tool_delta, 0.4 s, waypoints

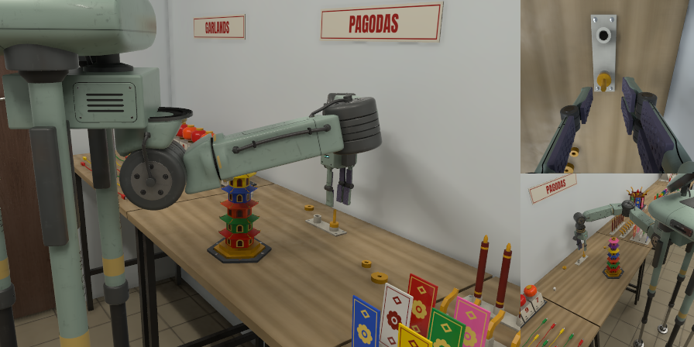R 209 412 1232, 0 100 0, 83 0 55, 36. Base. Camera 507, 0 27 96, 100 -1 0

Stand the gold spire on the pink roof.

R499494559
